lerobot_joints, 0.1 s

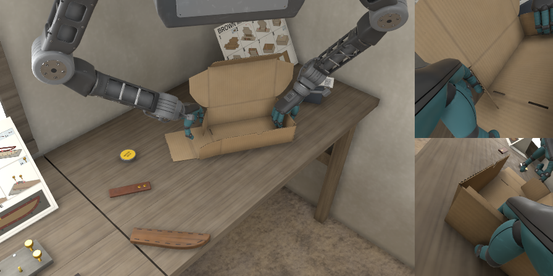R joints 3 53 -62 76 -74 40 60, 195 -304 16, -1 0 -100, -23 97 1, 4, tips 17 41 122, 20 60 124, 4 58 124, -12 56 120. L joints 4 37 -84 93 129 29 -85, 191 30 58, 3 -22 -97, -81 57 -15, 46, tips 14 -6 121, 14 -89 122, 6 -44 75, -10 -40 66. Torso joints 651. Base. Camera -913 240 966, 74 -17 -65, -21 -98 1
{"right_j1.pos": 2.7, "right_j2.pos": 52.6, "right_j3.pos": -62.2, "right_j4.pos": 75.9, "right_j5.pos": -73.7, "right_j6.pos": 40.3, "right_j7.pos": 59.9, "right_grip.pos": 4, "right_thumb_x.pos": 17.4, "right_thumb_y.pos": 40.5, "right_thumb_z.pos": 122.3, "right_index_x.pos": 20.4, "right_index_y.pos": 60.0, "right_index_z.pos": 123.9, "right_middle_x.pos": 4.2, "right_middle_y.pos": 58.2, "right_middle_z.pos": 123.7, "right_ring_x.pos": -12.3, "right_ring_y.pos": 56.4, "right_ring_z.pos": 120.5, "left_j1.pos": 3.7, "left_j2.pos": 36.9, "left_j3.pos": -84.4, "left_j4.pos": 93.1, "left_j5.pos": 129.2, "left_j6.pos": 29.3, "left_j7.pos": -85.5, "left_grip.pos": 48, "left_thumb_x.pos": 14.3, "left_thumb_y.pos": -5.6, "left_thumb_z.pos": 121.0, "left_index_x.pos": 14.5, "left_index_y.pos": -88.9, "left_index_z.pos": 122.0, "left_middle_x.pos": 6.1, "left_middle_y.pos": -43.7, "left_middle_z.pos": 74.7, "left_ring_x.pos": -10.0, "left_ring_y.pos": -40.2, "left_ring_z.pos": 66.1, "t1.pos": 651.0, "forward.pos": 0.0, "left.pos": 0.0, "turn_left.pos": 0.0}

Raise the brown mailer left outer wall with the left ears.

{"right_j1.pos": 2.8, "right_j2.pos": 51.8, "right_j3.pos": -62.3, "right_j4.pos": 74.9, "right_j5.pos": -74.0, "right_j6.pos": 39.8, "right_j7.pos": 59.5, "right_grip.pos": 0, "right_thumb_x.pos": 17.0, "right_thumb_y.pos": 56.1, "right_thumb_z.pos": 115.7, "right_index_x.pos": 20.2, "right_index_y.pos": 50.5, "right_index_z.pos": 121.0, "right_middle_x.pos": 4.5, "right_middle_y.pos": 54.5, "right_middle_z.pos": 122.1, "right_ring_x.pos": -12.3, "right_ring_y.pos": 56.0, "right_ring_z.pos": 120.3, "left_j1.pos": 5.9, "left_j2.pos": 31.6, "left_j3.pos": -88.0, "left_j4.pos": 93.2, "left_j5.pos": 139.2, "left_j6.pos": 37.5, "left_j7.pos": -95.8, "left_grip.pos": 47, "left_thumb_x.pos": 13.3, "left_thumb_y.pos": -5.6, "left_thumb_z.pos": 121.0, "left_index_x.pos": 15.0, "left_index_y.pos": -88.3, "left_index_z.pos": 121.9, "left_middle_x.pos": 6.6, "left_middle_y.pos": -43.6, "left_middle_z.pos": 74.6, "left_ring_x.pos": -10.0, "left_ring_y.pos": -40.2, "left_ring_z.pos": 66.4, "t1.pos": 650.3, "forward.pos": 0.0, "left.pos": 0.0, "turn_left.pos": 0.0}
